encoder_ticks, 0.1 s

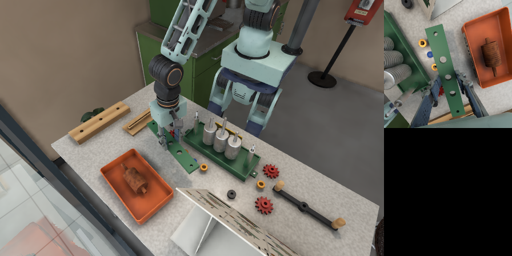R joints -3 41 -8 102 9 37 94, 533 -34 102, 1 0 -100, 97 -26 1, 44. Torso joints 437. Base. Camera 857 280 671, -55 -38 -75, -60 80 2
2019,2519,1955,3206,2148,2467,3120,44,437,0,0,2048

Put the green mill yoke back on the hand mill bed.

1981,2434,1946,3264,2135,2494,3134,34,438,0,0,2048
